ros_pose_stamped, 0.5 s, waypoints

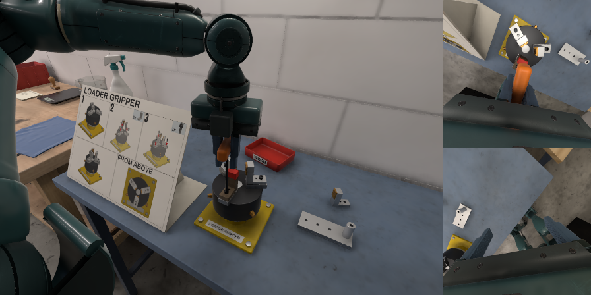R 346 -186 216, 0 -1 -100, -63 -77 0, 110. L 386 219 220, 0 -1 -100, 30 -96 1, 18. Base. Head 33 33. Camera 104 48 467, 70 45 -55, 54 -84 0
right_pose: {position: {x: 0.3457, y: -0.1861, z: 0.2161}, orientation: {x: 0.942, y: -0.336, z: 0.004, w: 0.004}}
right_gripper: {position: 0.1100}
left_pose: {position: {x: 0.3860, y: 0.2188, z: 0.2198}, orientation: {x: 0.989, y: 0.150, z: 0.001, w: 0.003}}
left_gripper: {position: 0.0175}
base: {forward: 0.0000, left: 0.0000, turn_left: 0.000}
head: {pan: 0.573, tilt: 0.583}

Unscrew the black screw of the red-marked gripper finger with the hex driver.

right_pose: {position: {x: 0.3458, y: -0.1864, z: 0.2162}, orientation: {x: 0.942, y: -0.336, z: 0.004, w: 0.004}}
left_pose: {position: {x: 0.3871, y: 0.2171, z: 0.2178}, orientation: {x: 0.728, y: 0.685, z: -0.007, w: 0.005}}
left_gripper: {position: 0.0003}
base: {forward: -0.0004, left: -0.0002, turn_left: 0.000}
